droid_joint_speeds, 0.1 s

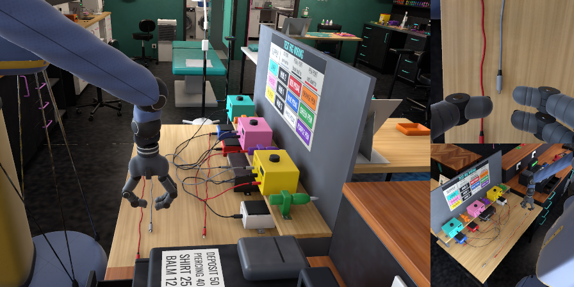R joints 72 88 -111 114 -54 -16 124, 428 -619 887, 1 0 -100, 98 -21 1, 20, tips 0 -22 158, 15 21 160, -15 21 160. Torso joints 919. Base. Camera 304 -1469 1501, 32 85 -43, 94 -33 5

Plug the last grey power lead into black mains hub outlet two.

[-0.10, -0.11, -0.03, -0.15, 0.14, 0.11, -0.05, 0.87, 0.000, 0.009, 0.000, 0.000, -0.010, 0.002, 0.000, -0.014, 0.003, -0.001, 0.000, 0.000, 0.00]
